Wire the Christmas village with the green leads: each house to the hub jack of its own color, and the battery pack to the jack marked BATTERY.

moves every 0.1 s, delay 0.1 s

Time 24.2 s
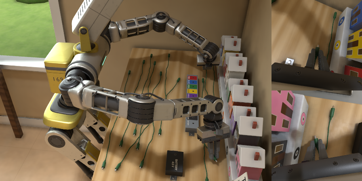C538 R571732443511594467405500468011e502662432 L590727590510586551599490498011e529663605

R496487503501483500500 L481478453480487489500
R497487502500483500500 L483482448480487490500
R498487501500483500500e491490491 L483485445479487490500
R499487501500483500500 L481487445479487489500
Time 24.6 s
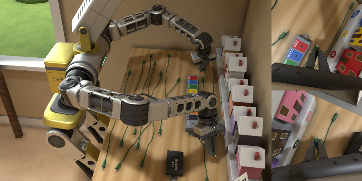C538 R570726444519594471416500445011e497658427 L581719569516595526595478522011e526659610

R500487502500483500500 L479489446479487489500
R500488502500483500500 L476493447480487490500e498497503
R500489502500483500500 L474496447480487490500e498497503
R501489501500483500500 L471497447479487489500e500499499
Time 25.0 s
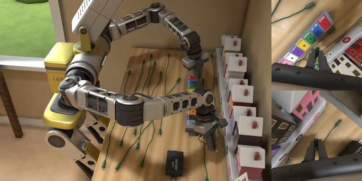C538 R570720445526594478435500424011e493656424 L569715544530595498583474549011e525658611

R502489501500483500500 L470498448479487489500
R503490502500483500500 L469499449479487490500
R504492503500483500500 L469500449479487490500
R506496505500483500500 L470500449479487490500
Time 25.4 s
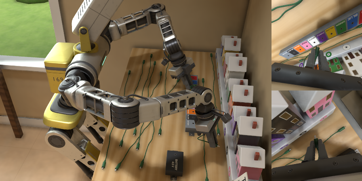C538 R571716445530594484454500411011e491655422 L557714525545587480571480568011e527659608

R507500505500483500500 L472500449480486489500
R508503507500484500500 L481505453480486489500
R508504508500484500500 L490509459480487490500e510520466
R507505508500487500500 L500511471484490492500e506518474
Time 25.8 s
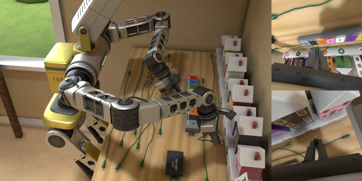C538 R574717448533594492477500403011e491657422 L548716505562571466554493584011e531665593

R505504505500491500500 L507511483489493494500
R503502503500495500500 L507507492494497497500
hold
L501500500
